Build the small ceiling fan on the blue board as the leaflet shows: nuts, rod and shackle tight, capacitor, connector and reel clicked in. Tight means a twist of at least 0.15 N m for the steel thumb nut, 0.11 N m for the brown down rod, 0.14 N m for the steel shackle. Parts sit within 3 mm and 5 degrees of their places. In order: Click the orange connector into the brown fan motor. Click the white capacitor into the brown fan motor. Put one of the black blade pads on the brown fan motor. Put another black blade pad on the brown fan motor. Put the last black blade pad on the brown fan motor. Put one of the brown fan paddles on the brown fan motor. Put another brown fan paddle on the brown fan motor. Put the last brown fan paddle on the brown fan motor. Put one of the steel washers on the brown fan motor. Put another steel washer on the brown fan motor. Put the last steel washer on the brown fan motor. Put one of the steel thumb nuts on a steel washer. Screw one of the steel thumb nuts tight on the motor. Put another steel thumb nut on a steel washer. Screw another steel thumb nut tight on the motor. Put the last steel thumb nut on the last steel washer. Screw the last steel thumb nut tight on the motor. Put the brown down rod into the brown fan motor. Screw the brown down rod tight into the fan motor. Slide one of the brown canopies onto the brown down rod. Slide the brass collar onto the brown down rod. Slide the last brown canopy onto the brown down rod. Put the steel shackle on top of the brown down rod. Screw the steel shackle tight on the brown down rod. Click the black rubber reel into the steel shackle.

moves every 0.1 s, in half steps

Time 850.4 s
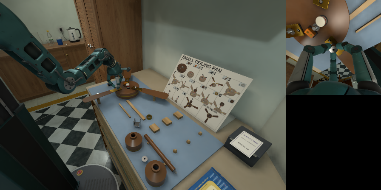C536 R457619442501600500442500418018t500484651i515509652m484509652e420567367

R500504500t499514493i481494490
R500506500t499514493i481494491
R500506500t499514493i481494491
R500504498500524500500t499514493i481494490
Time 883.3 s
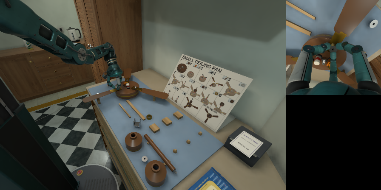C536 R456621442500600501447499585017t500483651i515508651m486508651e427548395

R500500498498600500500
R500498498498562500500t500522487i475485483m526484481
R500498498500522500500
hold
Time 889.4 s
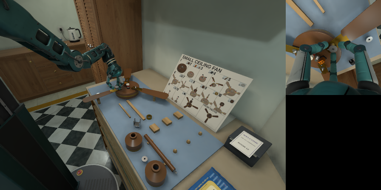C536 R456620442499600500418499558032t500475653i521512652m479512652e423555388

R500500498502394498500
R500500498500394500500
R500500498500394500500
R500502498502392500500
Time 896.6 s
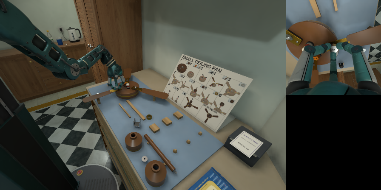C536 R457621442500600501405500531017t500484652i515509652m485508652e421560382

R498502500498608502500
R498500500498606502500
R498500500498606502500
R498500500500606502500
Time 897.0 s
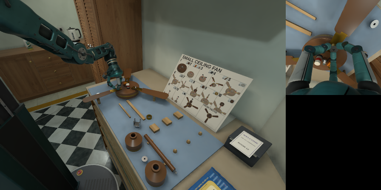C536 R457621441500600500456500590017t500484652i515509652m486508652e427548395

R498500500500600502500
R498500500498564502500
hold
Rt500522489i474485483m525485483
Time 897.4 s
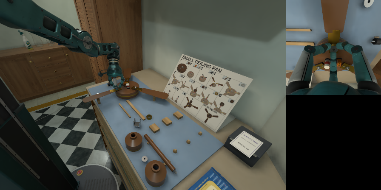C536 R457621441500600500492500600017t500484652i515509652m486508652e433538402

Rt500518491i478487487m521487487
Rt500515493i482489490m517489490
R498500502502498500500t500505498i493496497m506496497
R498500502502496500500t500499500i500500499m500500499
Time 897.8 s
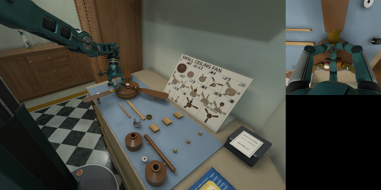C536 R457621441500600500491500600019t500483653i516509652m485509652e433538402

R498500502500490500500i501500500m499500500
R498500500500480500500t500499499i501501499m499500499
R498500502500450500500t500498499i502501499m499501499
R498500502500418500500t500495499i504503500m496502500
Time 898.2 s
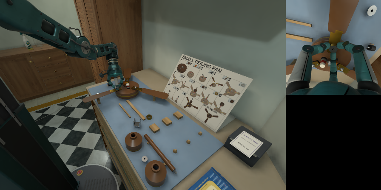C536 R456621442500600500465500594024t500480652i518510651m483510652e430542400

R500498500500402500500t500494500m496503501
R500500498502398500500t500495500
R499500496502398498500t500498500
R499500496500398498500
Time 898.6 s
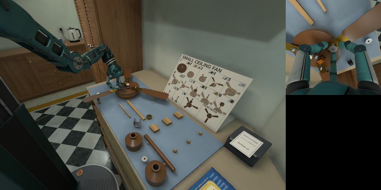C536 R456620442500600500415499553033t500474652i521512652m479512653e423555388

R500500498500398498500
R500502500500406500500
R500500500500442500500
R500500500502478500500
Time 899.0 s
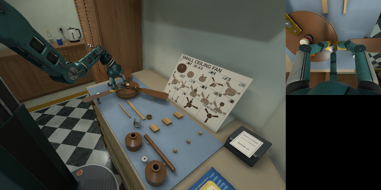C536 R456620442500600500400500493033t500475652i521512652m479512653e420562377

hold
hold
R500500500500504500500t500502501i499499501m503498500
Rt500507501i497498501m505497500
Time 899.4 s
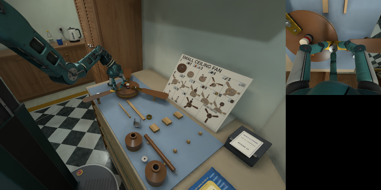C536 R456620442500600500400500493031t500476653i521512653m480512653e420563377

R500500498500504500500t500505500i496498500
R500500498500506500500t500506500i495497500m505497500
R500500500500510500500t500502499i498499499m502499499
R500500500500518500500t500509496i491495495m510494494
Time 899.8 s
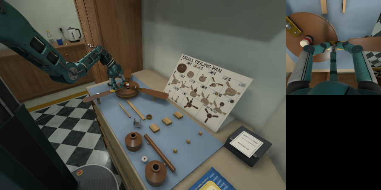C536 R456620442500600501400500498022t500481653i517510652m484509653e420562377

R500502500498550500500t500513493i485491491m516491490
R500502500498582500500t500515493i483490491m518490490
R498500500500596500500t500516492i481489489m520489488
R498500500500600500500t500519490i477487485m523487485
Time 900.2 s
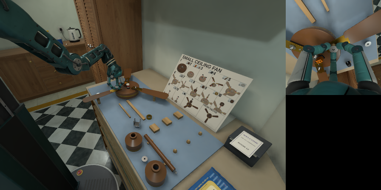C536 R456621442500600501416500554018t500482652i515509651m486508651e422556386

R498500500500600500500t500521488i475485483m525486483
R498500500500600502500t500522488i474485482m526485482
R498500500500600502500
R498498500498594502500t500522488
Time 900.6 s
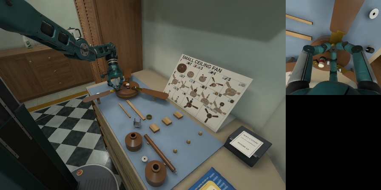C536 R457621442501600501474500597017t500483651i515509651m486508651e429544398

R498498500498560502500
hold
R498498500
hold
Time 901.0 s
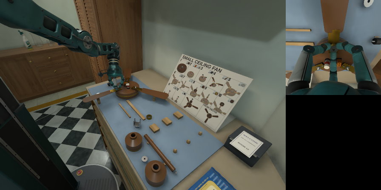C536 R457621441500600500492500600017t500483651i515509651m486508651e433538402

Rt500516491i479488487m520489487
Rt500506498i493496497m507496497
R498498500500494500500t500499500i501500500m499500500
R498498500502490500500t500499500
R498498500502480500500t500499499i501501499m499500499
